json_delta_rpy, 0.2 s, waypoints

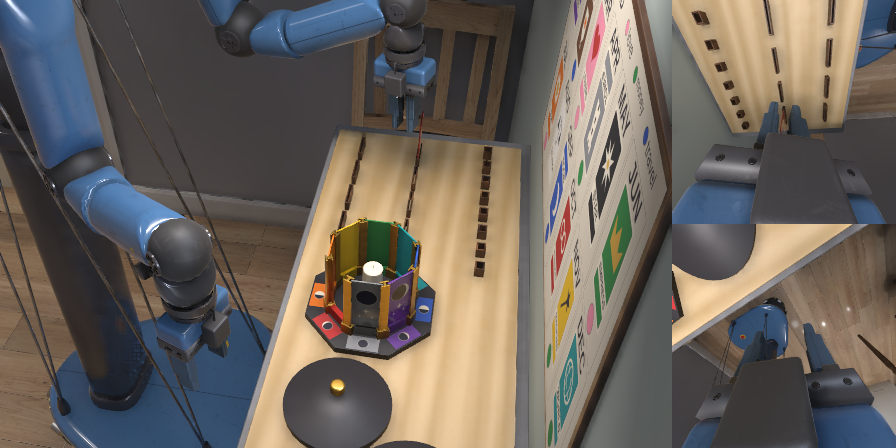R 309 -410 116, 0 0 -100, -34 -94 0, 54. L 522 117 175, 7 -1 -100, -94 32 -7, 18. Base. Camera 609 -1004 989, -13 71 -69, 98 18 0

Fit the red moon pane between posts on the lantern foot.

{"right": {"position": {"x": 0.3, "y": -0.3, "z": -0.3}}, "left": {"position": {"x": 11.1, "y": 47.5, "z": -11.3}, "rotation": {"roll": 0.3, "pitch": 2.5, "yaw": 13.0}}, "base": {"forward": -0.1, "left": 0.1, "turn_left": 0.0}}
